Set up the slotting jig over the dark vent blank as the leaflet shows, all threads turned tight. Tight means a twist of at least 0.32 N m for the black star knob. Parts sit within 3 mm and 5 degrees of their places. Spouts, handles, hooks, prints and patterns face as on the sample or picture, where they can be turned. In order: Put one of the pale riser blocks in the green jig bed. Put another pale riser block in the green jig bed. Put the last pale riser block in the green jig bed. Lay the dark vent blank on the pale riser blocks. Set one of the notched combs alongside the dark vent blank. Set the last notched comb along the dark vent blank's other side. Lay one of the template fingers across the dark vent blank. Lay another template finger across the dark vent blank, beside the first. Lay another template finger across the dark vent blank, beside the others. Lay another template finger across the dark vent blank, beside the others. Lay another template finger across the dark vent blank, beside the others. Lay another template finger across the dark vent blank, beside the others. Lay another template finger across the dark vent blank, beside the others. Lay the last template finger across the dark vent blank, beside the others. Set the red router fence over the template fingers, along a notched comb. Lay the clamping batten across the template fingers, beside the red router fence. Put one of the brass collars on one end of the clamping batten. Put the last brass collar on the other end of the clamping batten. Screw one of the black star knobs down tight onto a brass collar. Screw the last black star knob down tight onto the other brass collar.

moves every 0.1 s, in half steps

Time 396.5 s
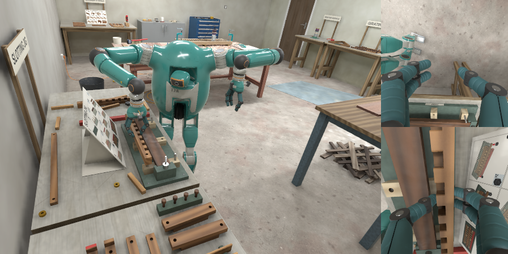C530 R449649485497600497409496458022t500481645i512520646m488520646e396576535 L569625529500600500542500409046t500532646i512469646m488469647e627567577

R501532502
R501528502
R500518500
R500510500
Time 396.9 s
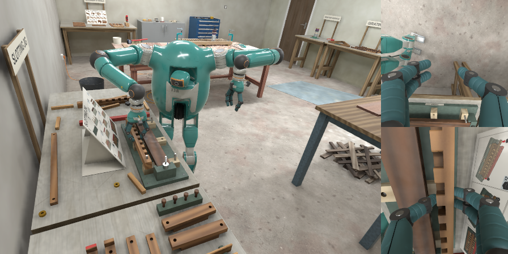C530 R449655485497600497409496458022t500481645i512520646m488520646e397580535 L569625529500600500542500409046t500532646i512469646m488469647e627567577

hold
hold
hold
Rt500530485i500473488m500474488 E509500
E533500
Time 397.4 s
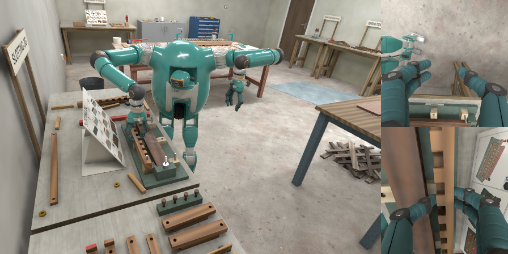C530 R449655485497600497409496458022t500481645i512520646m488520646e397580535 L569625529500600500542500409046t500532646i512469646m488469647e627567577

E565500
E595500
E609500
E604500
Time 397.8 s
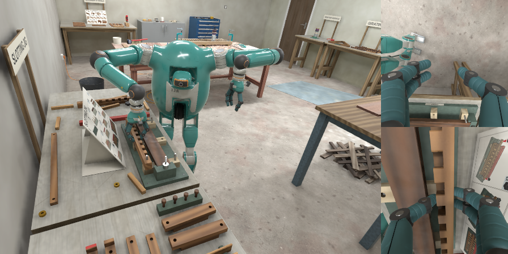C530 R449655485497600497409496458022t500481645i512520646m488520646e397580535 L569625529500600500542500409046t500532646i512469646m488469647e627567577

E578500
hold
hold
hold
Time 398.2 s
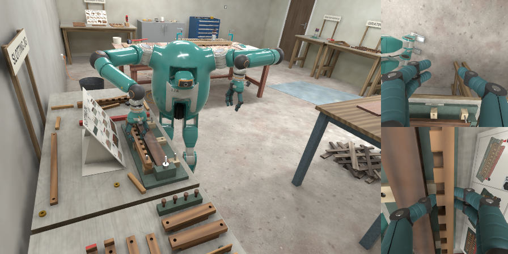C530 R449655485497600497409496458022t500481645i512520646m488520646e397580535 L569625529500600500542500409046t500532646i512469646m488469647e627567577

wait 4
R502500500t500518493i500484494m500485494 Lt500498499i500501500m500502499
R502502500t500502500i500498500m500498500 Lt500491498i500506499m500507499
Rt500499500i500501500m500501500e504492499 Lt500496500i500502500m500503500
R500500500t500497500i500502500m500502500 Lt500490498i500508499m500508499
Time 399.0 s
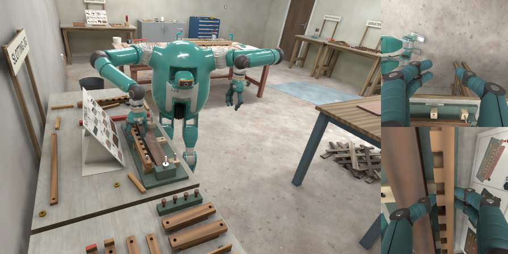C530 R449655485497600497409496458025t500479645i512522647m488522647e397579535 L569625529500600500542500409037t500527645i512472646m488473646e627567577

R500494500t500497500i500503500m500503500 Lt500502501i500500501m500499501
R500488502t500495500i500504500m500505500 Lm500499500
R497470503500494500500t500495500i500504500 Lt500505501
R492458506500486500500m500503500
